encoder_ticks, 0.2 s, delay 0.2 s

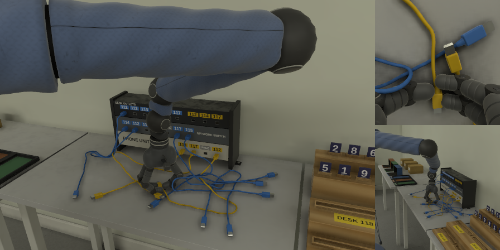R joints 86 53 -114 114 -62 -13 22, 630 -301 1, 4 7 -100, -58 81 3, 4, tips 0 -16 157, 15 5 158, -15 16 160. Torso joints 721. Base. Camera -197 -680 624, 87 29 -39, 30 -95 -4
3026,2656,755,3350,1346,1897,2299,4,0,-16,157,15,5,158,-15,16,160,721,0,0,2048

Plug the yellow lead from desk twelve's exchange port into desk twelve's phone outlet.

3037,2663,761,3361,1333,1903,2303,0,0,3,145,15,-9,149,-15,-2,150,721,0,0,2048
